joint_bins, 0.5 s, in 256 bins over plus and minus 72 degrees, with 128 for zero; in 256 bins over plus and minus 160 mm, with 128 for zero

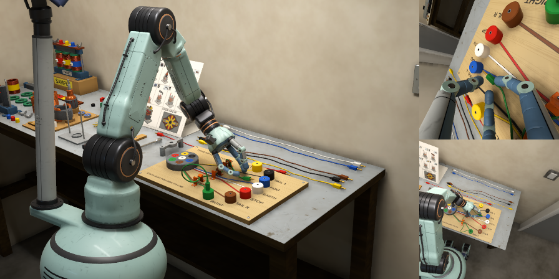R joints -3 19 125 -61 57 -30, 344 -162 52, -9 -74 -67, 9 66 -74, 24, tips 0 -20 147, 17 10 147, -17 10 146. Torso joints 241. Base. Camera -943 -977 782, 75 54 -38, 57 -82 -5

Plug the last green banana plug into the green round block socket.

140 116 137 126 103 107 42 128 128 128 128 128 128 128 128 128 128 128 128 128
